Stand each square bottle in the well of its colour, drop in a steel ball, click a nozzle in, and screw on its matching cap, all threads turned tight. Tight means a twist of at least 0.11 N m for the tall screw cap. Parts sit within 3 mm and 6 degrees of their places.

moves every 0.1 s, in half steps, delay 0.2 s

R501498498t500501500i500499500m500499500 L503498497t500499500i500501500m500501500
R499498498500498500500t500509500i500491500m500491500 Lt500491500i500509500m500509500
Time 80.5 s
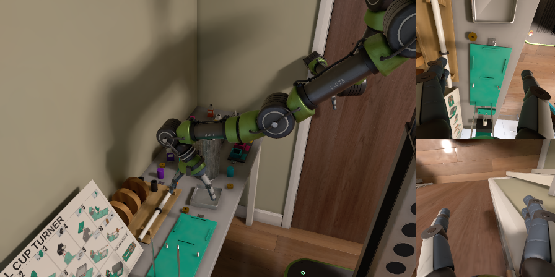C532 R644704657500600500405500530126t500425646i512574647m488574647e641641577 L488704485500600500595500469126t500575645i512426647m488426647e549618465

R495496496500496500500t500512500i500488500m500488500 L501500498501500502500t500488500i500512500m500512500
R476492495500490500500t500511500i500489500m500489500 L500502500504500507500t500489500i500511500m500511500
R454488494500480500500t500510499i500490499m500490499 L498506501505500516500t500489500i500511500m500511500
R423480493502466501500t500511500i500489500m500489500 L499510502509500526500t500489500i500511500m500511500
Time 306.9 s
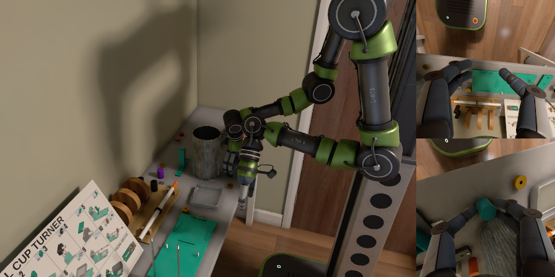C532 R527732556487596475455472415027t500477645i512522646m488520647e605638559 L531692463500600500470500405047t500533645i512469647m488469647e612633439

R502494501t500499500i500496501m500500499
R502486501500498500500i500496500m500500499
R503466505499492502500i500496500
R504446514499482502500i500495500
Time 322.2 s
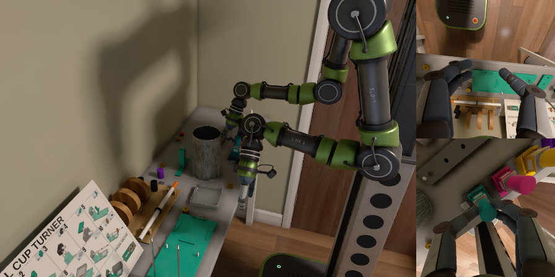C532 R535716591515597517571478567021t500481644i512517646m488520647e616639560 L531692463500600500470500405047t500533645i512469647m488469647e612633439

Rt500499500i500501500m500501500
Rt500498500i500502500m500502500
Rt500497500i500503500m500503500
Rt500496500i500505500m500505500
Rt500491501i500509501m500507500
Rt500493501
hold
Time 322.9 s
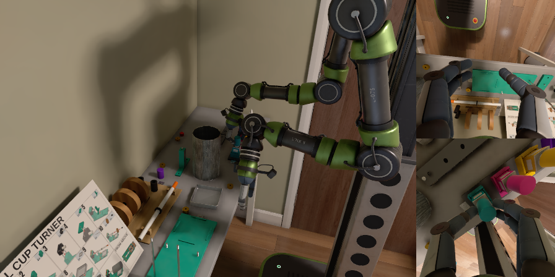C532 R535716591515597517571477566029t500477644i512521646m488524647e616639560 L531692463500600500470500405047t500533645i512469647m488469647e612633439

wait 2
Ri500501500
hold
R502494499
R502484499
R502466499
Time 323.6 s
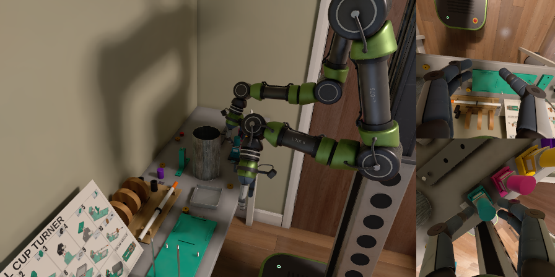C532 R535716591515597517571477566041t500471645i512528647m488528647e616639560 L531692463500600500470500405047t500533645i512469647m488469647e612633439

R499448498500496500500
R486430492502488501500
R467416484502476499500
R445404475504460499500
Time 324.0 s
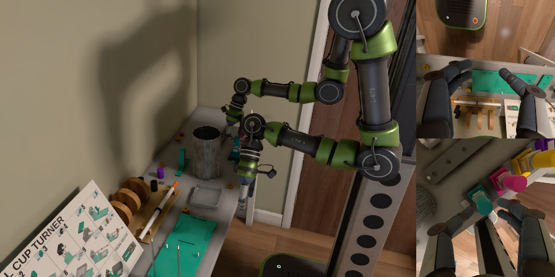C532 R534710591515597517570478567041t500471645i512528647m488528647e617639560 L531692463500600500470500405047t500533645i512469647m488469647e612633439

R426396469505446497500
R412394465505438497500
R403398460506434495500
R396408456506432495500
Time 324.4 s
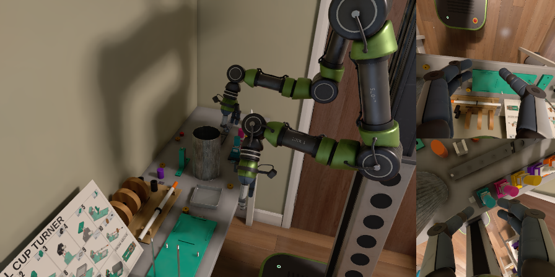C532 R523692586510597524548475584041t500471645i512528647m488528647e608638562 L531692463500600500470500405047t500533645i512469647m488469647e612633439

R390420450506430495500
R386436442505430497500
R381448437505432497500
R379456432504434499500
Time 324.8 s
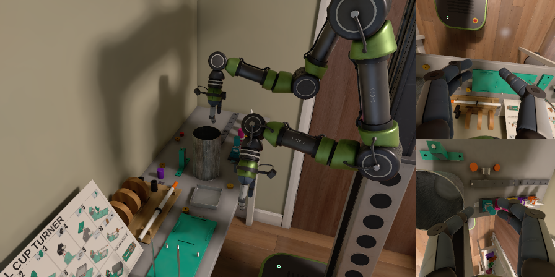C532 R504678578501595530510470595041t500471645i512528647m488528647e589634564 L531692463500600500470500405047t500533645i512469647m488469647e612633439

R377460431504434501500
R379462432505434504500
R381462432505434506500
R381460430503432503500
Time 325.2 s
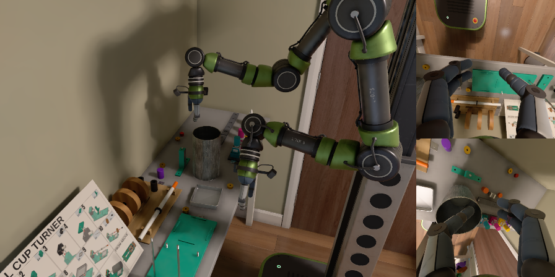C532 R482671567489595531473467591041t500471645i512528647m488528647e569625562 L531692463500600500470500405047t500533645i512469647m488469647e612633439

R386460434502432501500
R400460443501436498500
R420464453501444498500
R441472466499458498500
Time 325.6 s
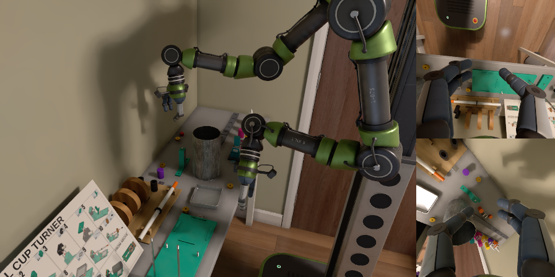C532 R464665557479594527444466575041t500471645i512528647m488528647e555615558 L531692463500600500470500405047t500533645i512469647m488469647e612633439

R463478478499470498500
R481486488
R492492493500490500500
R499496498
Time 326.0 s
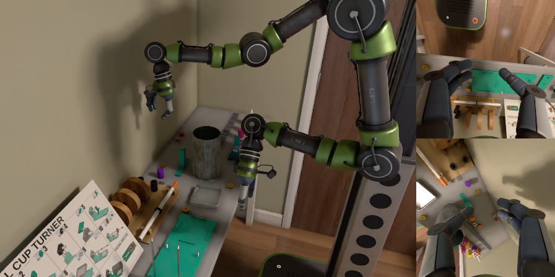C532 R453661551475594521427467560041t500471645i512528647m488528647e542601555 L531692463500600500470500405047t500533645i512469647m488469647e612633439

hold
hold
hold
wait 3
R504496501
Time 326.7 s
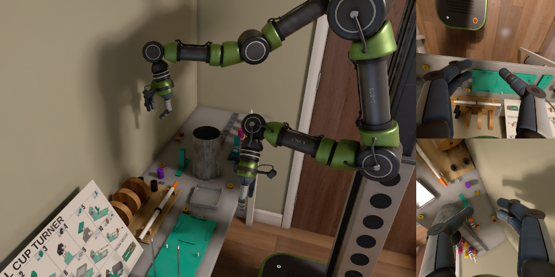C532 R452660550474594520425467557041t500471645i512528647m488528647e540598555 L531692463500600500470500405047t500533645i512469647m488469647e612633439

hold
hold
R504498501
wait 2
R504502501 L502502501
R504508501e498506501 L502508501e498510501
R504518501e498516501 L502518501e498522501
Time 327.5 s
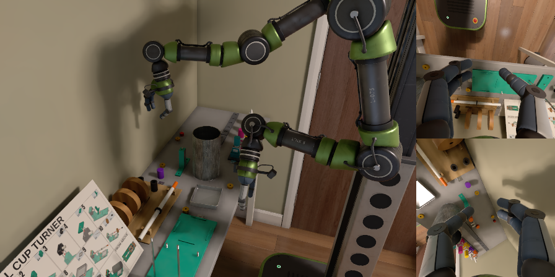C532 R452660551474594520425467557041t500471645i512528647m488528647e540598555 L531692463500600500470500405047t500533645i512469647m488469647e612633439

R504530501e498530501 L502530501e498534501
R502540501e498540501 L502540501e498544501
R502552501e498546501 L502552501e498550501
R502560501e496548501 L502562501e498554501
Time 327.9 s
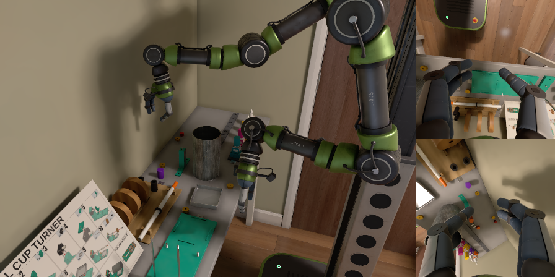C532 R453664551474594520425467557041t500471645i512528647m488528647e540601555 L531696463500600500470500405047t500533645i512469647m488469647e612635439

R504560501e498550501 L504562501e498554501
R504556501e498550501 L504556501e498554501
R504552501e498550501 L502552501e498554501
R502550501e498548501 L502552501e498554501
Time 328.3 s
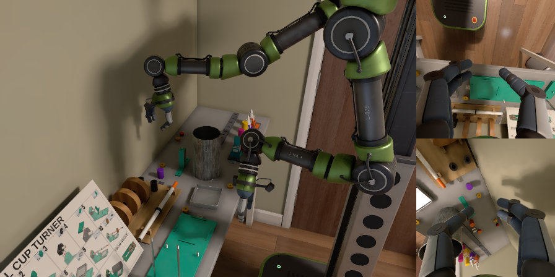C532 R452676551474594520425467557041t500471645i512528647m488528647e540612555 L531708463500600500470500405047t500533645i512469647m488469647e612646439

R502552501e498548501 L502552501e498554501
R502550501e498550501 L502550501e498554501
R504550501e498550501 L502552501e498554501
R504548501e498550499 L502550501e498554501
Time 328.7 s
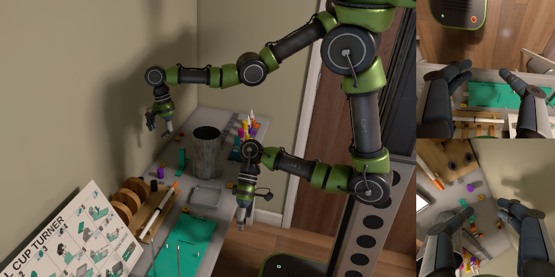C532 R452684551474594520425467557041t500471645i512528647m488528647e540619555 L531716463500600500470500405047t500533645i512469647m488469647e612653439

R504550501e498550501 L502552501e498554501
R502550501e498550501 L502550501e498554501
R502552501e498550501 L502552501e498554501
R502552501e498550501 L502552501e498554501
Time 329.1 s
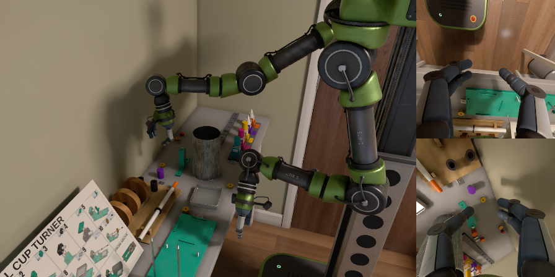C532 R452692551474594520425467557041t500471645i512528647m488528647e540628555 L531725463500600500470500405047t500533645i512469647m488469647e612662439

R504552501e498550499 L502554501e498554501
R504548501e498550499 L502550501e498554501
R504550501e498550499 L502552501e498554501
R502550501e498550499 L502550501e498554501
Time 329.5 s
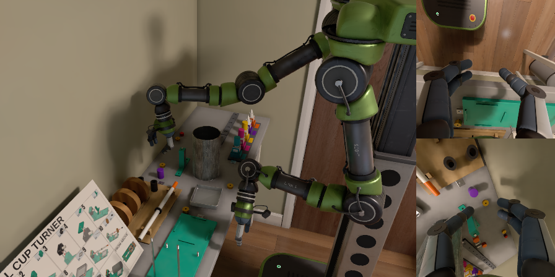C532 R452703551474594520425467557041t500471645i512528647m488528647e540639555 L531735463500600500470500405047t500533645i512469647m488469647e612674439

R502552501e498550499 L502550501e498554501
R502552501e498550499 L502552501e498554501
R502552501e498550499 L502552501e498554501
R502550501e498550499 L502552501e498554499
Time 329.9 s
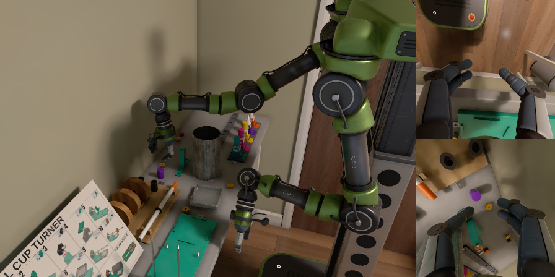C532 R452712551474594520425467557041t500471645i512528647m488528647e540648555 L531744463500600500470500405047t500533645i512469647m488469647e612683439

R502546501e498552499 L502548501e498554499
R504540501e500552500 L502540501e500554500
R504530501e500542500 L502530501e500544500
R504518501e500526500 L502518501e498528499
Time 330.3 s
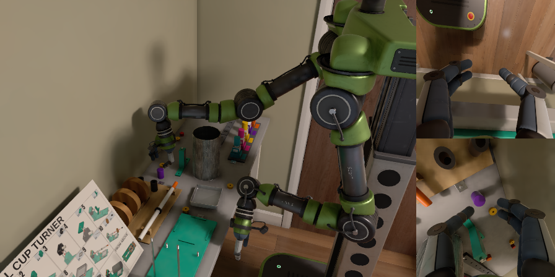C532 R452720551474594520425467557041t500471645i512528647m488528647e540657555 L531752463500600500470500405047t500533645i512469647m488469647e612692439

hold
hold
hold
R502504499
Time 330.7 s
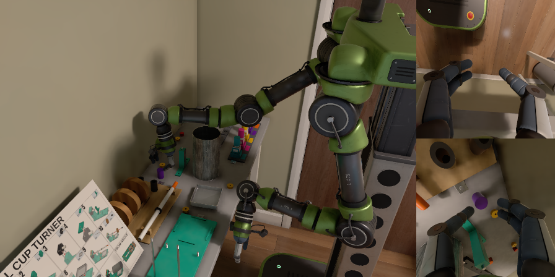C532 R452722551474594520425467557041t500471645i512528647m488528647e540661555 L531754463500600500470500405047t500533645i512469647m488469647e612695439

R502510499
R502522499
R502534499
R502542499
R502540499
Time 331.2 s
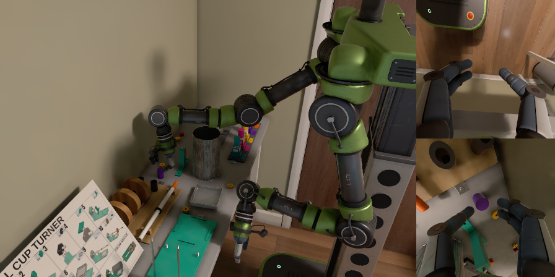C532 R452725550474594520425467557041t500471645i512528647m488528647e540660555 L531755463500600500470500405047t500533645i512469647m488469647e612695439

R502530501
R502518501
hold
hold
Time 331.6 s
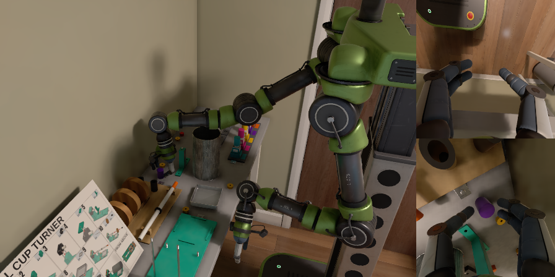C532 R452731550474594520425467557041t500471645i512528647m488528647e539659555 L531755463500600500470500405047t500533645i512469647m488469647e612695439

R504500501
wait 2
R504498501498502499500t500505500i500495500m500495500
R503498503
Ri500495500m500495500
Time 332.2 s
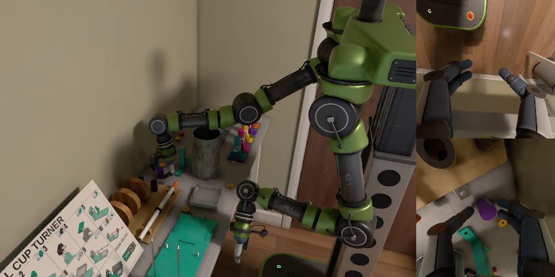C532 R452732550474594520425467557041t500471645i512528647m488528647e539659555 L531755463500600500470500405047t500533645i512469647m488469647e612695439

Rt500505500i500495500m500495500
R502498501t500504500i500495500m500495500
Rt500504500i500495500m500495500
Rt500504500i500495500m500495500
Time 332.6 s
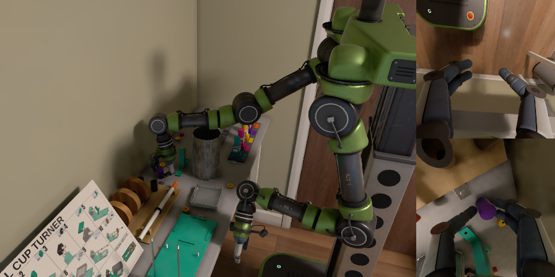C532 R452732551474595520425468558027t500478645i512521647m488521647e539658555 L531755463500600500470500405047t500533645i512469647m488469647e612695439

Rt500499500i500499500m500495500
Rt500503499i500498499m500498499
Rt500507497i500494498m500495498
Rt500513496i500491497m500493497
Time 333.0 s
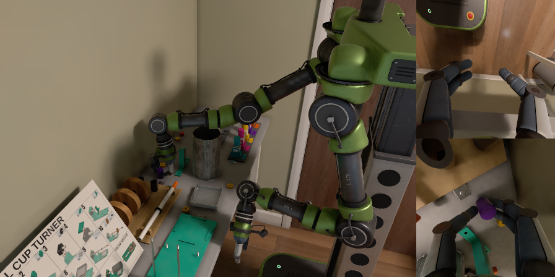C532 R452732551474595520425468558024t500478646i512520647m488518647e539658555 L531755463500600500470500405047t500533645i512469647m488469647e612695439

Rt500512496m500492497
R504496501i500491497 L502496501
R504488501m500492497e500492500 L502490501e498492499
R504478501e500480500 L502480501e498482499
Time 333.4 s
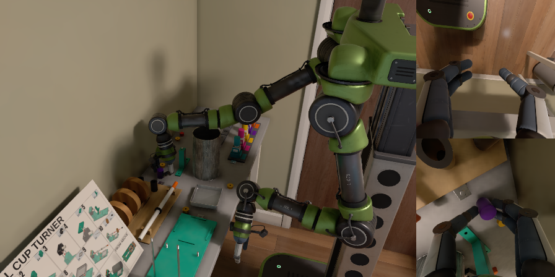C532 R452732551474595520425468558021t500480645i512518646m488518646e539658555 L531755463500600500470500405047t500533645i512469647m488469647e612695439

R502468501e498464499 L502468501e498468501
R502458501e498454499 L502458501e498458501
R502446501e500450500 L502448501e498452501
R502436501e502450501 L502438501e498450501
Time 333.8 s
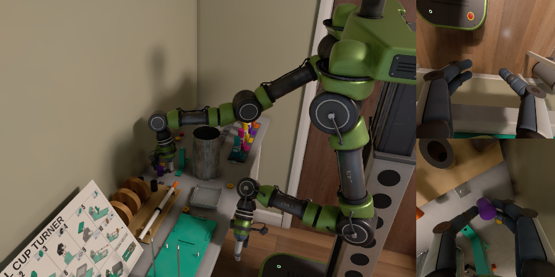C532 R452727551474595520425468558021t500480645i512518646m488518646e539654555 L531750463500600500470500405047t500533645i512469647m488469647e612691439

R504438501e500450500 L502440501e498450501
R504444501e500448500 L502444501e498450501
R504448501e498448499 L502448501e498450501
R502448501e498448499 L502446501e498450501
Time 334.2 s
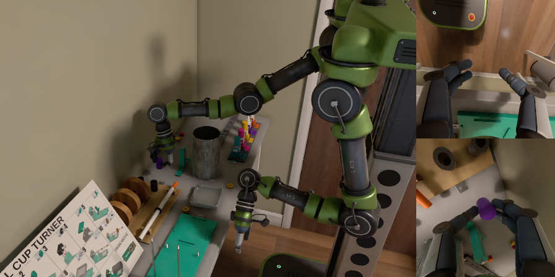C532 R452718551474595520425468558021t500480645i512518646m488518646e539648555 L531741463500600500470500405047t500533645i512469647m488469647e612684439

R502448499e498448499 L502448501e498450501
R504450499e498446499 L502450501e498450501
R504448501e498446499 L502450501e498448501
R504448501e498446499 L502450501e498448501
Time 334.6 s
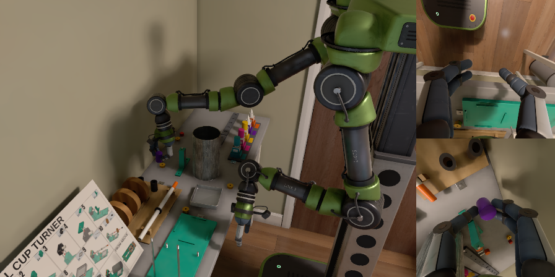C532 R452710550474595520426468558021t500480645i512518646m488518646e539640555 L531732463500600500470500405047t500533645i512469647m488469647e612676439

R502446501e498446499 L502446501e498448501
R502446501e498446499 L502448501e498450501
R502448501e498446499 L502448501e498450501
R504450501e498446499 L502450501e498450501
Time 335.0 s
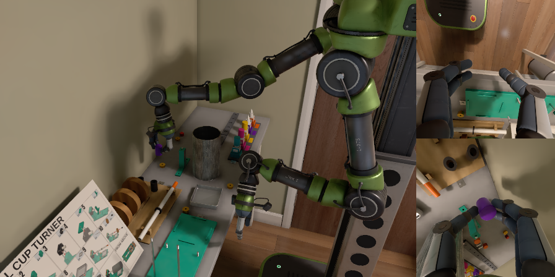C532 R452701550474595520425468558021t500480645i512518646m488518646e539631555 L531724463500600500470500405047t500533645i512469647m488469647e612667439

R504448501e498446499 L502448501e498448501
R504446501e498446499 L502446501e498448501
R504448501e498446499 L504450501e498448501
R504448501e498446499 L504450501e498448501
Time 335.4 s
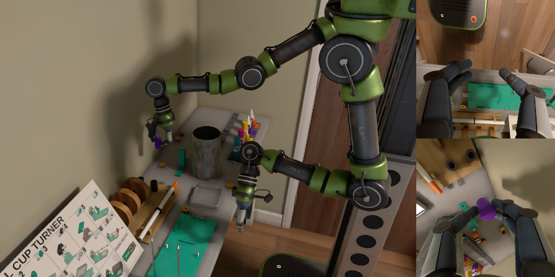C532 R452691551474595520425468558021t500480645i512518646m488518646e539620555 L531714463500600500470500405047t500533645i512469647m488469647e612656439

R504446501e498444499 L502448501e498448501
R502446501e498444499 L502446501e498448501
R502446501e498444499 L502446501e498450501
R502448501e498446499 L502448501e498450501
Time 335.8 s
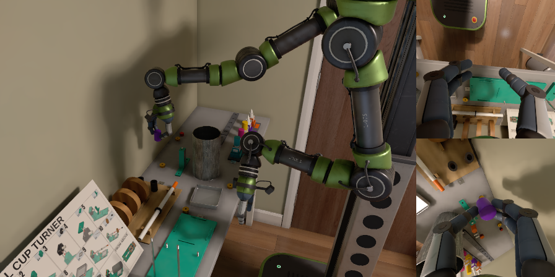C532 R452683551474595520425468558021t500480645i512518646m488518646e539611555 L531705463500600500470500405047t500533645i512469647m488469647e612647439

R504448501e498446499 L502450501e498450501
R504450501e498444499 L502452501e498450501
R504456501e496442499 L502458501e498450501
R504466501e496448499 L502466501e498456501
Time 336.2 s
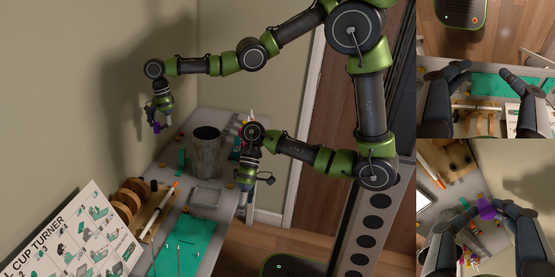C532 R452674551474595520425468558021t500480645i512518646m488518646e539603555 L531697463500600500470500405047t500533645i512469647m488469647e612639439

R504478501e496464499 L502478501e498470501
hold
hold
hold
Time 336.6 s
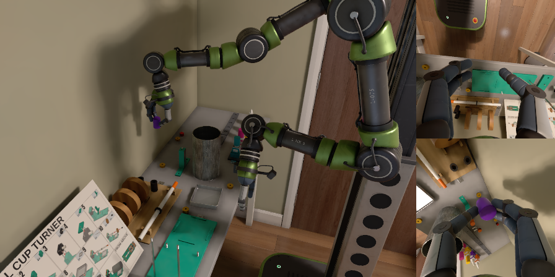C532 R452670551474595520425468558021t500480645i512518646m488518646e539596555 L531693463500600500470500405047t500533645i512469647m488469647e612633439

R505498504500498500500
R508502507502494501500
R520512523501482502500 L504498501
R534522540503468505500
R557538567504448507500
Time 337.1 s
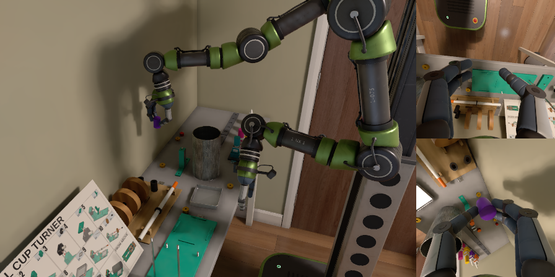C532 R453671552473594519423467555021t500480645i512518646m488518646e540598555 L531692463500600500470500405047t500533645i512469647m488469647e612633439

R575550590503432509500
R591556605505418512500
R600556612505412512500
R608550612505408506500
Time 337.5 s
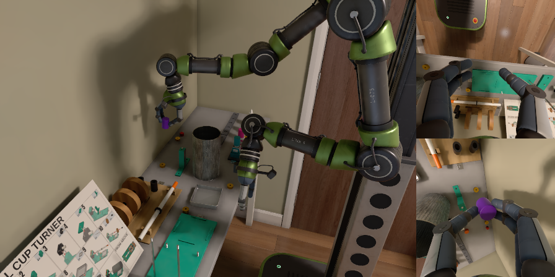C532 R463678565463592509411462524021t500480645i512518646m488518646e555615561 L531692463500600500470500405047t500533645i512469647m488469647e612633439

R612542611504408499500
R615532610505410491500
R616528608505412489500
R616524606505412489500
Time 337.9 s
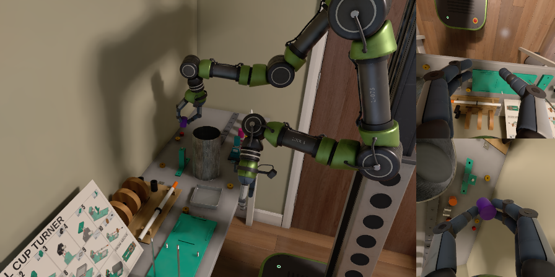C532 R482686584461592490412460475021t500480645i512518646m488518646e573627568 L531692463500600500470500405047t500533645i512469647m488469647e612633439

R619522605505412489500
R621520606504412493500
R621520606504414495500
R621520606505414497500
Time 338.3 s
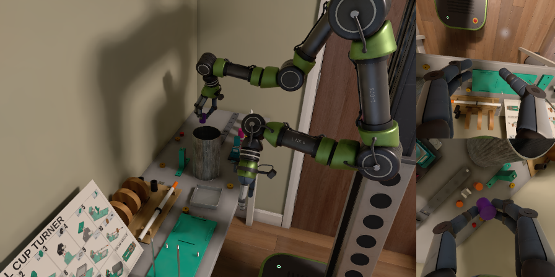C532 R502691602475594476434466433021t500480645i512518646m488518646e585632572 L531692463500600500470500405047t500533645i512469647m488469647e612633439

R619518605504414499500
R619518603504412499500
R619520603504414499500
R620522601504414499500
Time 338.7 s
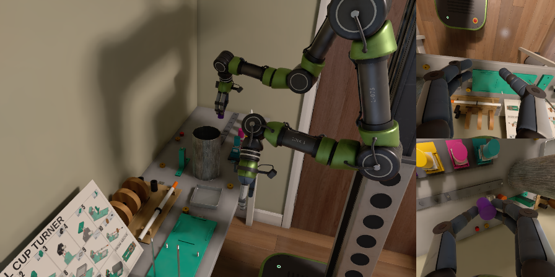C532 R520694617488594469469467411021t500480645i512518646m488518646e593634573 L531692463500600500470500405047t500533645i512469647m488469647e612633439

R616524600504416499500
R608526593506422500500
R594530583506430502500
R571534561506448502500
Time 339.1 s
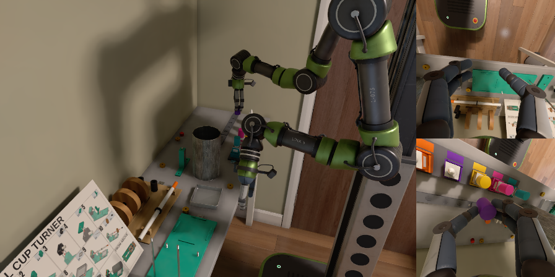C532 R540698635505595468516468407021t500480645i512518646m488518646e601636575 L531692464500600500470500405047t500533645i512469647m488469647e612633439

R549536538504464501500
R528528519
R513518506
hold
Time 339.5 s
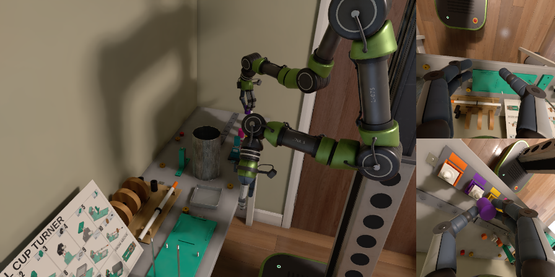C532 R552704645513596473543471415021t500480645i512518646m488518646e604636576 L531692464500600500470500405047t500533645i512469647m488469647e612633439

R502502499
hold
hold
hold
R501498498
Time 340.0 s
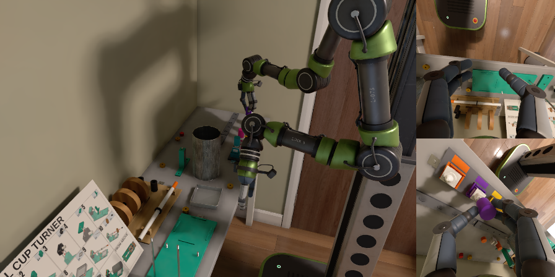C532 R552705646513596474544471415021t500480645i512518646m488518646e604636577 L531692464500600500470500405047t500533645i512469647m488469647e612633439

R499498496
hold
hold
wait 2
R502502499502500499500
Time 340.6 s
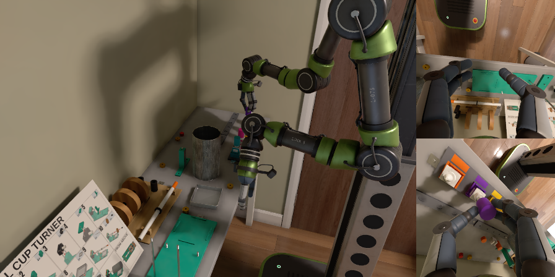C532 R552705645513596474544471415021t500480645i512518646m488518646e604636576 L531692464500600500470500405047t500533645i512469647m488469647e612633439

R503508497506500500500
R503514497
R503518497506498500500
R502520499
R502522499502502501500
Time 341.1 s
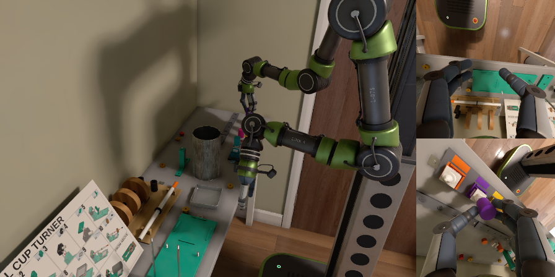C532 R552707645513596476544473414021t500480645i512518646m488518646e605636575 L531692464500600500470500405047t500533645i512469647m488469647e612633439

R502518499502510501500
R502514499500522500500
R502510501502540501500
R504510501500560500500
